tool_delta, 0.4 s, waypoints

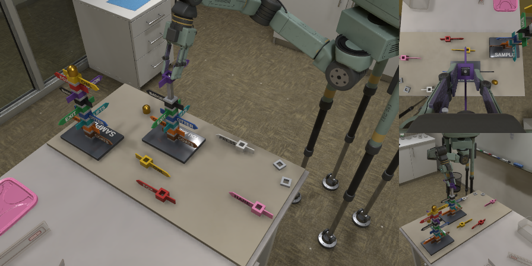R -91 715 970, -25 90 -36, -82 0 57, 33. Base. Camera 1802, 0 72 70, 100 0 0

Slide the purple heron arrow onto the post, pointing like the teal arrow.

R474500554500500499491
